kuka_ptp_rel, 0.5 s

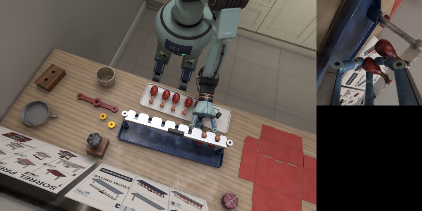R joints -24 43 122 19 -67 -10, 572 193 77, 95 11 -29, 28 11 95, 29, tips 0 -23 144, 19 11 144, -19 12 144. Torso joints 280. Base. Camera 908 41 910, -46 -5 -89, -27 96 9

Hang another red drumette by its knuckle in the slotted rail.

GRIP(49.1)
SET_thumb({thumb_x 0.0, thumb_y -24.9, thumb_z 8.3})
SET_index({index_x 29.3, index_y 15.1, index_z 13.3})
SET_middle({middle_x -28.7, middle_y 16.1, middle_z 12.8})
